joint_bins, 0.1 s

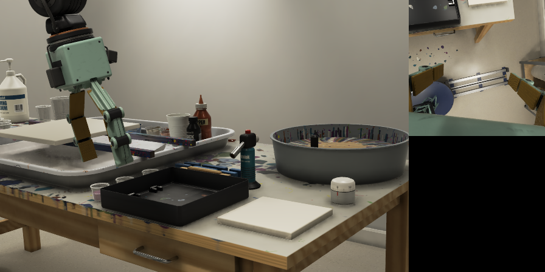R joints 57 34 133 15 0 -53, 370 -516 985, 12 -17 -98, -32 -94 13, 176. Torso joints 224. Base. Camera -361 -1372 1236, 76 62 -18, 63 -78 -4

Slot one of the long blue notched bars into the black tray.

117 127 130 147 121 126 255 128 128 128 128
